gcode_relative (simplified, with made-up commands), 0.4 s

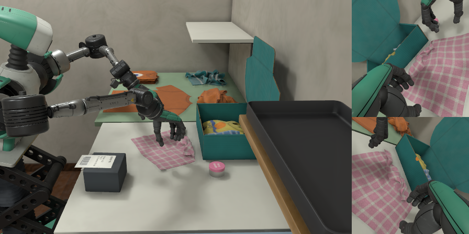R 615 -140 895, 8 1 -100, 72 69 7, 40, tips 15 19 124, 21 75 126, 4 75 125, -12 75 122, -28 76 109. L 548 66 893, 9 0 -100, -95 31 -8, 40, tips 15 -19 124, 21 -74 125, 4 -74 125, -12 -75 121, -28 -76 110. Base. Camera 597 -1155 1418, 4 92 -40, 100 -5 0

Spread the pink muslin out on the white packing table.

T1 G91 G1 X-16.3 Y-10.7 Z-14.5 A-0.6 B3.5 C10.4 S40.2
T2 G91 G1 X-34.2 Y-16.0 Z-15.4 A-0.2 B3.8 C2.8 S40.3
